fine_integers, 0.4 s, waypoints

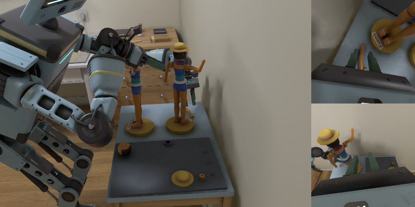R 557 -111 364, 85 16 -51, 23 -97 8, 30. L 685 138 60, 14 -49 -86, -96 -30 2, 29. Base. Camera 595 -1066 741, -6 87 -49, 100 4 -5
55673,-11068,36393,-26617,-3711,-15359,3017,68519,13768,5973,22168,-16278,5950,2943,0,0,0

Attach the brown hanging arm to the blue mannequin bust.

61210,-19250,33574,-28807,-2500,-11042,3017,68612,13750,4575,22214,-16349,5984,2943,-2,-4,0
